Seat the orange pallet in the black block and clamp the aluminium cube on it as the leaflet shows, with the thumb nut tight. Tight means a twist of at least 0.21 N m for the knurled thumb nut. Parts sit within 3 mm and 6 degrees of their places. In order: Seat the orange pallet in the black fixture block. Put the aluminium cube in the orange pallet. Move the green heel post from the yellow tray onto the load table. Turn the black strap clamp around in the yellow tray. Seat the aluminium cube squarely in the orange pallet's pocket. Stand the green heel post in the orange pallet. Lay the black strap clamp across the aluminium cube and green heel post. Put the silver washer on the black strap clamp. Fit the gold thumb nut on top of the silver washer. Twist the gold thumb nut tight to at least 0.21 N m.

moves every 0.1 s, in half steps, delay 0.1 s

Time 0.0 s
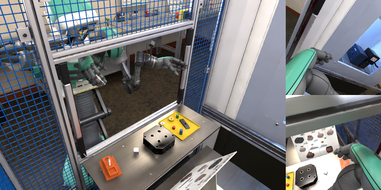C534 R459606448565576511512504401096t515488623i521606624m504606625r487607622l472604602e362570413 L552613481580531449447500415096t515512623i521394624m504394625r487393622l472396602e485669531

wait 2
Li501500500r500511501l500502501
Li502500500m501500500r500542494l502524507
Li502500500m502500500r502563467l506554496
Lr503551448l507561468
Lr502523457l505538455
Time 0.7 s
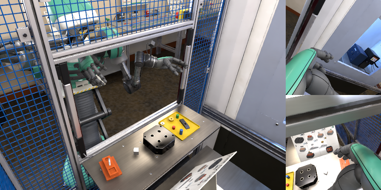C534 R459606448565576511512504401096t515488623i521606624m504606625r487607622l472604602e362570413 L552613481580531449447500415096t515512623i523395624m505394625r488438613l474424609e485669531

Ll501511465
Ll500500486
Li500502501r500499495l500499494
R492498496503504500500 L502504499502504496500t500494501i500509501m500506500
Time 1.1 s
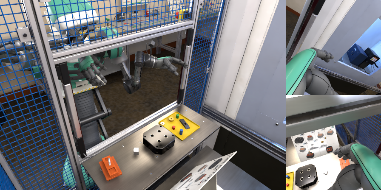C534 R459606448565576511512504401096t515488623i521606624m504606625r487607622l472604602e362570413 L552613481580531449447500415096t515512623i523394624m506394625r490461570l478462563e485669531

R480494491508510501500 L508510497503510490500t500489501i500514501m500512500
R466488483517516502500 L515516496503516485500t500489501i501512500m500512500
R455484479522520503500 L518522494505520481500t500488500i501510500m500512500
R449482477525524503500 L519524492507524477500t500487500i500511500m500512500
